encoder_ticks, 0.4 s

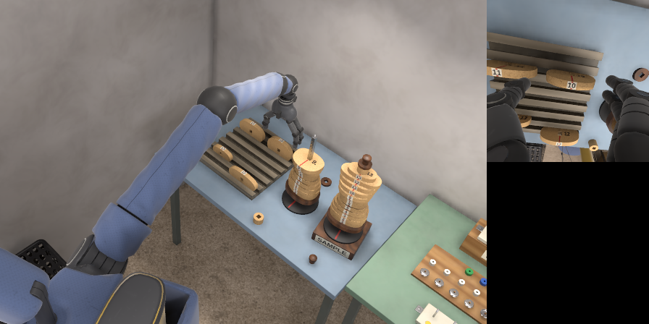R joints 33 121 -124 54 -7 59 -93, -240 -1196 133, -2 -2 -100, -94 35 1, 137, tips 0 -80 177, 15 79 178, -15 79 178. Torso joints 502. Base. Camera -445 397 1645, 15 -67 -73, -96 -29 7
2426,3430,636,2665,1964,2725,987,137,0,-80,177,15,79,178,-15,79,178,502,0,0,2048

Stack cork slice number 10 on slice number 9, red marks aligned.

2458,3426,609,2643,1969,2750,984,137,0,-81,177,15,79,178,-15,78,179,502,0,0,2048
